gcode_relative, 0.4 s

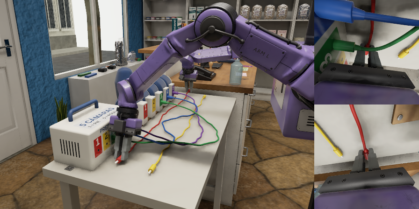R 525 -546 45, -1 -34 -94, 100 -6 1, 14. L 595 245 24, 4 34 -94, -99 11 0, 14. Base. Camera 274 877 428, 29 -90 -32, -95 -30 0

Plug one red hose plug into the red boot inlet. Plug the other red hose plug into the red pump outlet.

T1 G91 G1 X-6.9 Y69.2 Z36.0 A-0.2 B0.1 C12.7 S0.0
T2 G91 G1 X-6.5 Y0.6 Z20.9 A0.1 B0.0 C-13.0 S0.0
